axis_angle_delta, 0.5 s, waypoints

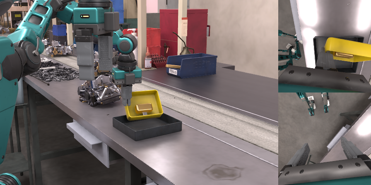R 343 53 307, 0 0 -100, 0 100 0, 94. L 252 549 97, -5 8 -100, 83 55 0, 2. Camera 609 -613 437, -25 94 -24, 97 26 -1

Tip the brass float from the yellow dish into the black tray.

right position: 0.0 0.0 0.0
left position: 0.0 0.1 0.0; rotation: 0.97 -0.19 0.18 0.2; gripper: 0.0
